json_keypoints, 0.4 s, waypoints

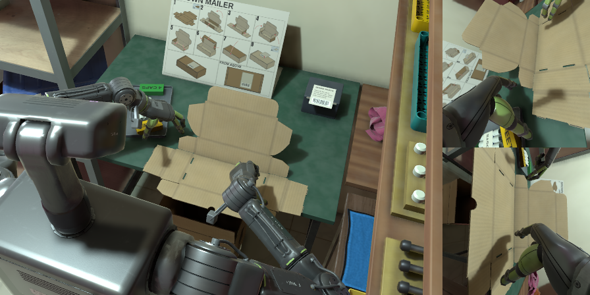R 481 -192 885, 46 -43 -78, 70 72 1, 96, tips 15 -9 124, 24 100 126, 6 103 125, -10 40 66, -22 39 60. L 580 138 886, 7 7 -100, -62 79 2, 96, tips 15 12 123, 24 -106 124, 7 -107 125, -10 -40 66, -21 -39 60. Base. Camera -257 -344 1889, 63 22 -75, 35 -94 2
{"right": {"points": [425.9, -140.9, 978.8, 440.5, -233.9, 884.6, 521.3, -150.7, 886.3], "thumb": [14.9, -9.5, 123.9], "index": [24.4, 100.0, 126.1], "middle": [6.1, 103.0, 125.1], "ring": [-9.9, 40.3, 66.1], "little": [-21.6, 38.8, 59.9]}, "left": {"points": [571.9, 128.8, 1005.1, 544.2, 183.2, 886.6, 615.7, 91.8, 884.8], "thumb": [15.2, 11.8, 123.2], "index": [24.2, -105.7, 124.3], "middle": [6.5, -106.5, 125.2], "ring": [-9.7, -40.4, 66.5], "little": [-21.1, -39.2, 59.7]}, "base": [0.0, 0.0, 0.000]}

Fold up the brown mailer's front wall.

{"right": {"points": [463.1, -241.0, 996.7, 439.2, -305.4, 882.7, 536.6, -244.0, 885.8], "thumb": [14.8, -9.5, 124.0], "index": [24.0, 103.1, 125.0], "middle": [6.1, 103.2, 125.0], "ring": [-10.0, 39.7, 66.3], "little": [-21.5, 38.8, 60.2]}, "left": {"points": [545.1, 126.2, 1002.0, 512.0, 178.0, 883.8, 601.1, 103.7, 883.2], "thumb": [15.3, 12.1, 123.1], "index": [24.2, -105.9, 124.4], "middle": [6.5, -106.8, 125.2], "ring": [-9.7, -40.6, 65.8], "little": [-21.4, -38.7, 59.7]}, "base": [-0.2, -0.7, 0.000]}
